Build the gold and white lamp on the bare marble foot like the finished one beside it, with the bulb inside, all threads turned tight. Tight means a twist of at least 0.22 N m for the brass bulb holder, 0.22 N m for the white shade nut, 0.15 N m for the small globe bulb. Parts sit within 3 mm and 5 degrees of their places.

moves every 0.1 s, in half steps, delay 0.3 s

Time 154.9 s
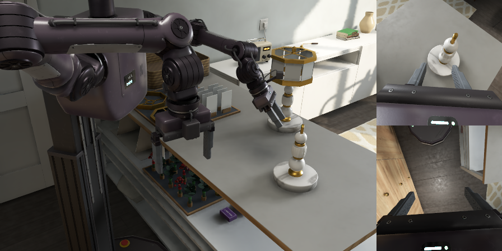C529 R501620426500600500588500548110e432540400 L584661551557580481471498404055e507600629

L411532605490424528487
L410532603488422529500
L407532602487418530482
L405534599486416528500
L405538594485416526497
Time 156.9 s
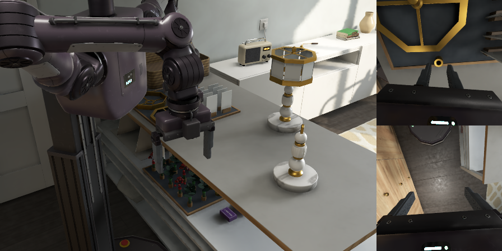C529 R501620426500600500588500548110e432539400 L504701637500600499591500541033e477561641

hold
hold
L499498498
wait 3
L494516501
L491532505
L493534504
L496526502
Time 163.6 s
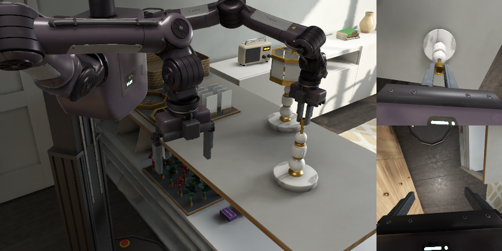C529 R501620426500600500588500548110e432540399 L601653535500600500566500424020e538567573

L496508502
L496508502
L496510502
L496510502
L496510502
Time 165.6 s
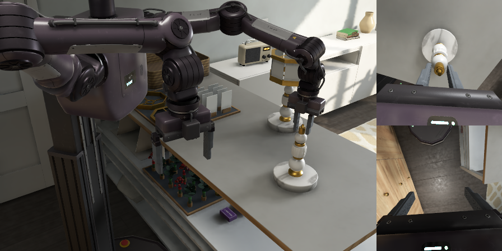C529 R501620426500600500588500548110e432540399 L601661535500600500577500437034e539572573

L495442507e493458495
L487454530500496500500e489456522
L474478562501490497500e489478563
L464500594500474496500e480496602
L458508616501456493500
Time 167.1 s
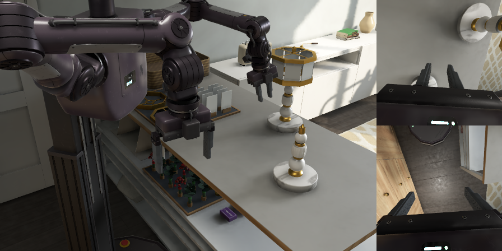C529 R501620426500600500588500548110e432540400 L578658598523597508583477550040e506575632

L452516601476412486500e408544523
L450510597475414486503e412546513
L445508596474414489500e421530506
L439504594471412493503e428516502
L433496591470412496500e436500500
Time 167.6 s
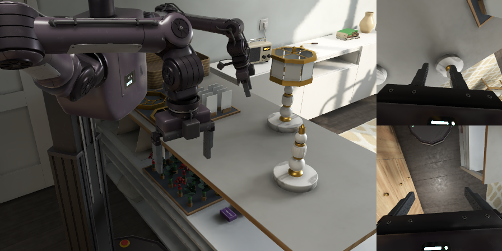C529 R501620426500600500588500548110e432540400 L566664627530595511511485598050e479588643

L430490590471412497500e448478501
L425484588473412501500e453466501
L419480587475412504500e463466499
L412482586476412506500e473456501
L406488587476412511500e479448500
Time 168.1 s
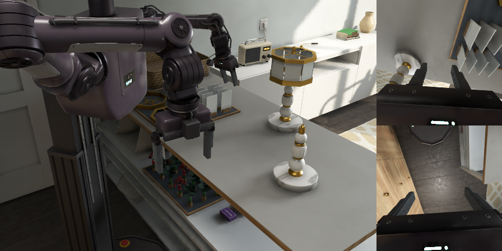C529 R501620426500600500588500548110e432540400 L548664653526596509433511573053e458590644

L405504585480414513500e493452499
L406524583484418513500
L421544565488432511500
L444558544493450508500e511532503
L458562532498458508500e509562500
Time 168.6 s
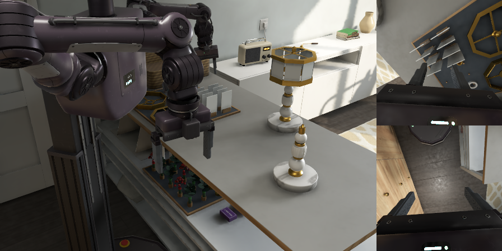C529 R501620426500600500588500548110e432540400 L523663678511599504401512495053e451578644

L468566522497464506500e512582496
L478570514497470506500e520584491
L486578508498478505500e525562491
L490582503499488503500
L494566501501494502500
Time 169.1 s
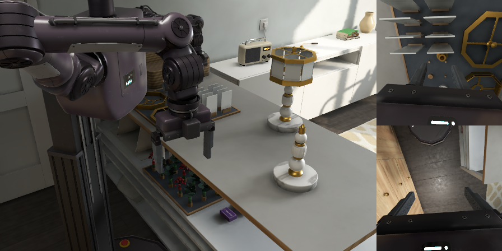C529 R501620426500600500588500548110e432540400 L510680689503600501413503451053e453590643

L496544500
L497520499500500500500e512516496
hold
L499498498
hold
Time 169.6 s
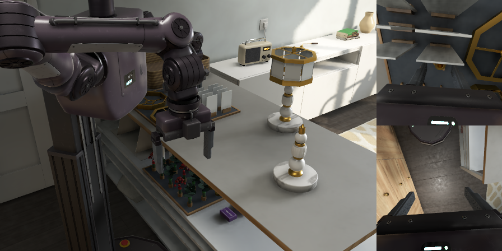C529 R501620426500600500588500548110e432540400 L509698690500600500418500443053e460600642

hold
hold
hold
L498496496
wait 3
L497514499e504514495
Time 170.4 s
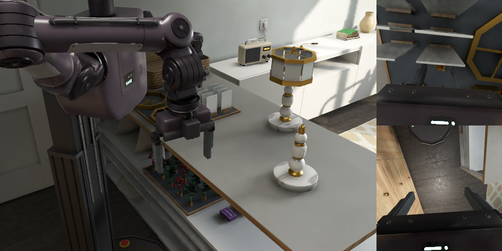C529 R501620426500600500588500548110e432540400 L509698689500600500418500443053e460602642

L495528498e507528492
L495540498e511538487
L495548498e517542484
L497538499e516532487
L497522499e509520491
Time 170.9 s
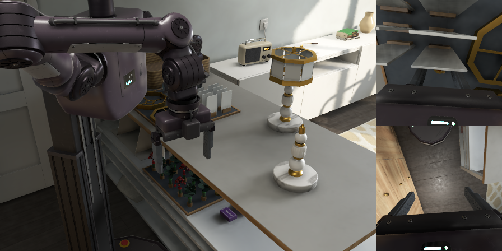C529 R501620426500600500588500548110e432540400 L508702689500600500418500443053e461605641

L497508499
L496500497500500500460
L497496499500500500460
L497498499500500500460
L499498498
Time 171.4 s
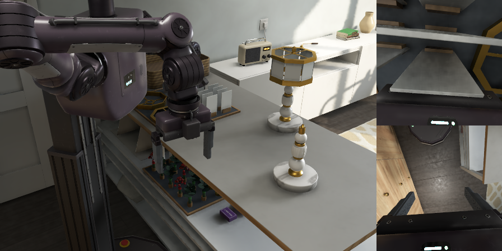C529 R501620426500600500588500548110e432540400 L508710689500600500418500443053e464612638

L499498498502500499490
L499498498500500500490
L497496499500500500490
L497480499e490500499
L499458498e481498499
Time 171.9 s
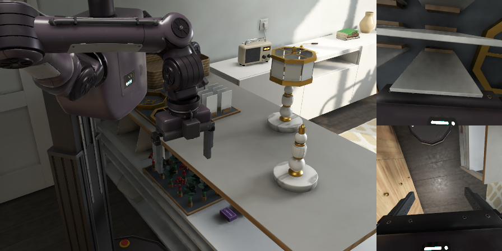C529 R501620426500600500588500548110e432540400 L508710689500600500418500443041e463612638

L498426496498502496500e472480506
L501396493497506495500e464460513
L507376487498512492500e459440517
L513370477496520488500e458422518
L521372464494526485500e463418515
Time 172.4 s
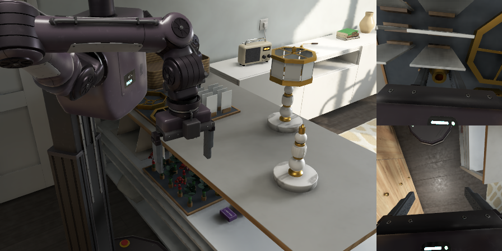C529 R501620426500600500588500548110e432540400 L508698689501600500417501444041e459610639

L532378451495528482500e466420509
L546394434496532480500e466428500
L560412418496534475500e472434499
L574440406497536474500e482460501
L585466397500538475500
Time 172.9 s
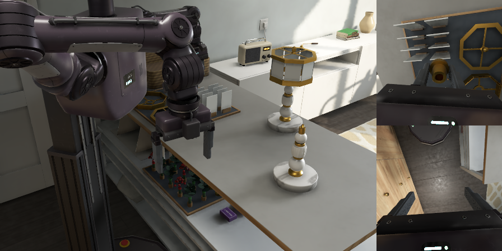C529 R501620426500600500588500548110e432540400 L515664680514599495408511464041e447591642

L593488398503540476500
L597500402505540475500
L595510403506540478500
L595514403511540483500e559510512
L592514401513540486500e572504511
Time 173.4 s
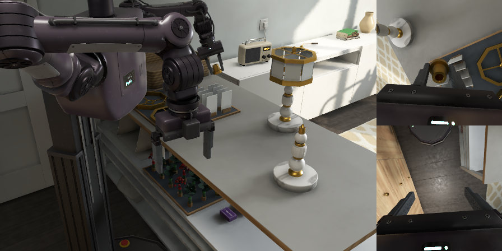C529 R501620426500600500588500548110e432540400 L538653654533594487406533499041e444583642

L586510399515540490500e587498510
L577508395518540495500e599494503
L573504390521540500500
L566496387521540505500
L556494384521540509500
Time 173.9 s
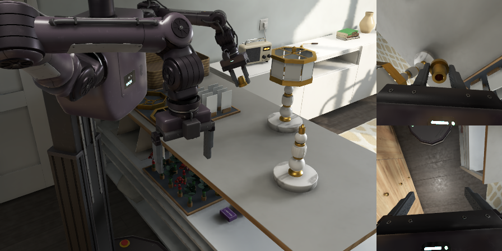C529 R501620426500600500588500548110e432540400 L564657627538591484417542538041e461584645

L552488381520540512500
L546486382519538515500
L542482380517536516500
L540480376515534519500e626476400
L536480374512532518500e615456381
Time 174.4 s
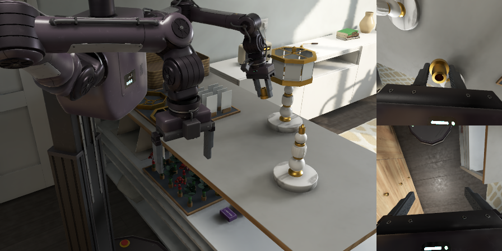C529 R501620426500600500588500548110e432540400 L581656595525596489437525574041e495581638

L534478377511530517500e600444365
L532480387509526513500e575442364
L529482398507522510500e555454366
L524486410504518507500
L521492421502514504500
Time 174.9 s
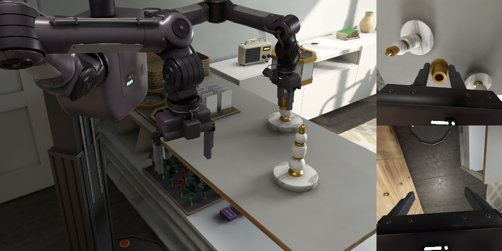C529 R501620426500600500588500548110e432540400 L593652561506600497460505592041e528572610

L516500437501508502500
L512502450
L507508467500500500500
L502510478
L500508491
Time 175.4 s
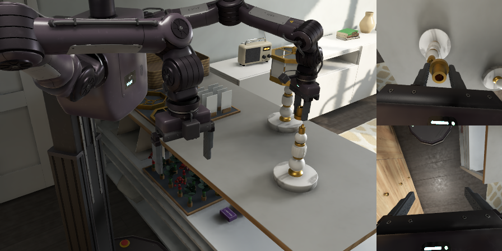C529 R501620426500600500588500548110e432540400 L600650539501600500472500596041e538566580

hold
hold
hold
hold
hold
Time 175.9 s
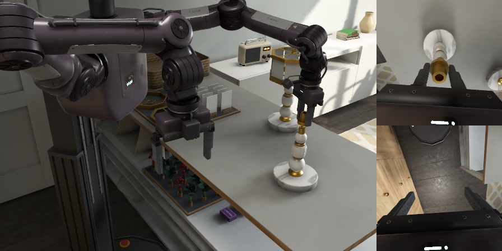C529 R501620426500600500588500548110e432540400 L601652535500600500472500596041e539568574

L496498505
hold
L496498505
hold
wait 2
L496502502
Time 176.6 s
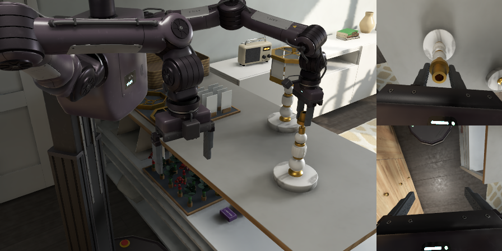C529 R501620426500600500588500548110e432540400 L601652535501600500472500596041e539568574

L496508502499498503500
L496510502498486501500
L496508502500474500500
L496508502500468500500
L496508502500468500500
L496508502500478500500
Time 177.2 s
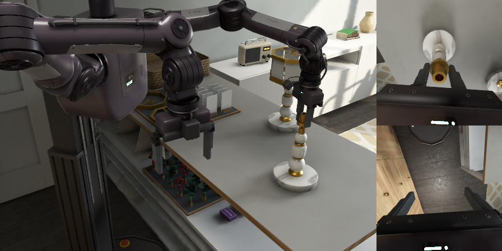C529 R501620426500600500588500548110e432540400 L601654535500600500468500595041e539569574

L496508502
L496498502500500500500
hold
hold
hold
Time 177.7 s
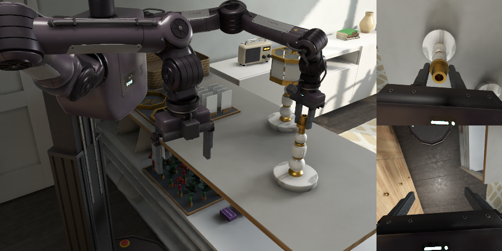C529 R501620426500600500588500548110e432540399 L601655535500600500449500586041e539572574

hold
hold
L496498502500506500500
L496500502500544500500
L496502502500586500500
L496502502500604500500
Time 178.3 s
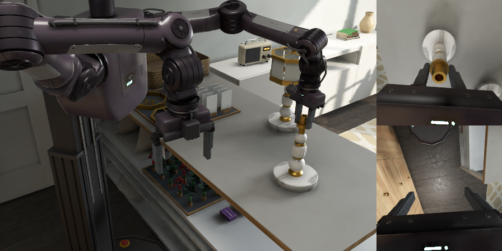C529 R501620426500600500588500548110e432540400 L601655535500600500449500586041e539572574

L496502502500608500500e497480486
L496502502500610500500
L496502502500608500500
L496502502500608500500
L496502502500608500500
